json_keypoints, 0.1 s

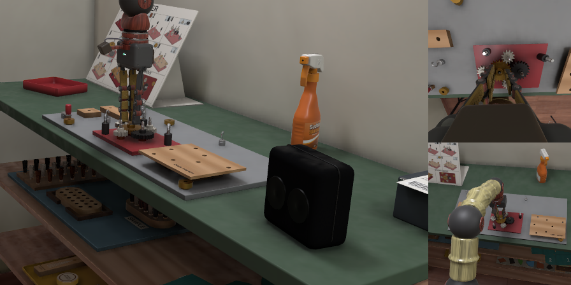R 592 95 75, 0 -1 -100, 19 -98 1, 25. Base. Camera 68 -1362 435, 44 86 -26, 89 -44 7
{"arm": {"points": [591.8, 95.4, 195.4, 587.3, 116.5, 75.3, 595.8, 72.6, 75.6]}, "base": [0.0, 0.0, 0.000]}

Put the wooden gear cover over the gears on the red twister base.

{"arm": {"points": [590.0, 89.8, 232.0, 585.8, 110.9, 111.9, 593.8, 66.8, 112.2]}, "base": [-0.2, 0.2, 0.000]}
